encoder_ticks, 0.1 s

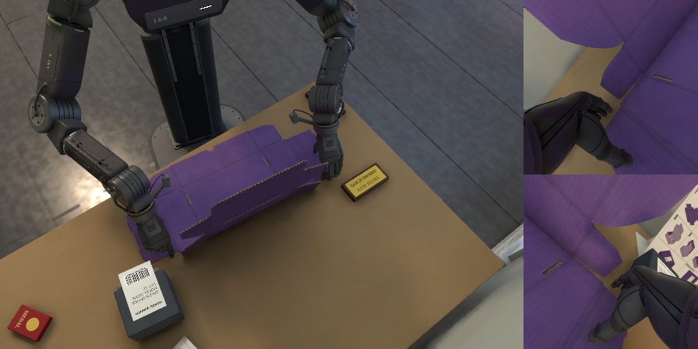R joints 28 36 -34 92 32 -68 24, 557 -234 26, -11 -2 -99, 99 11 -11, 51, tips 12 -4 105, 13 83 106, 5 37 63, -8 34 56, -18 33 50. L joints 24 44 -40 104 32 -68 34, 506 226 26, -11 1 -99, -99 12 11, 71, tips 13 2 105, 18 -80 106, 3 -81 105, -11 -81 102, -23 -82 89. Torso joints 736. Base. Camera 970 -151 1038, -43 19 -88, 38 92 1
2369,2456,1656,3091,2414,1270,2318,51,12,-4,105,13,83,106,5,37,63,-8,34,56,-18,33,50,2323,2552,1592,3235,2413,1278,2435,71,13,2,105,18,-80,106,3,-81,105,-11,-81,102,-23,-82,89,736,0,0,2048

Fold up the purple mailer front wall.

2363,2450,1652,3077,2405,1288,2315,51,13,-4,104,13,83,106,5,37,63,-8,34,56,-17,33,50,2319,2546,1588,3219,2403,1293,2431,71,13,3,104,18,-80,106,4,-81,105,-11,-81,102,-23,-82,89,736,0,0,2048
